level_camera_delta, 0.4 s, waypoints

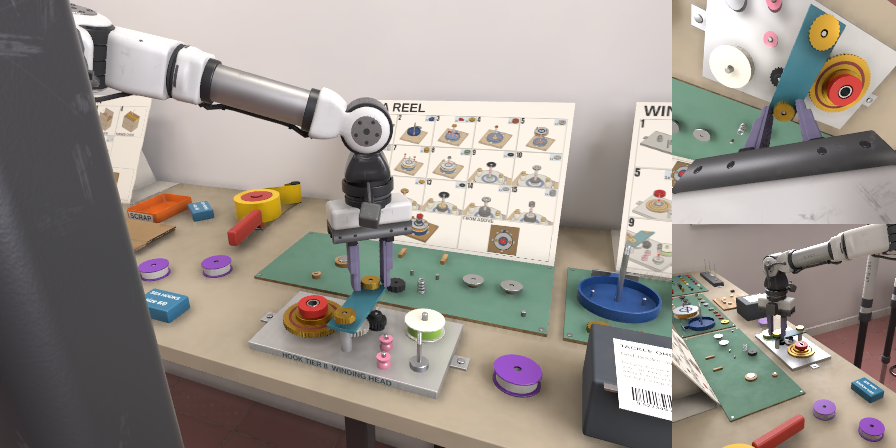R 33 344 619, 0 100 0, -98 0 -20, 33. Base. Camera 411, -2 38 92, 100 5 0

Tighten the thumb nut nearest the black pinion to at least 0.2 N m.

R500500500500386500500 B500500500
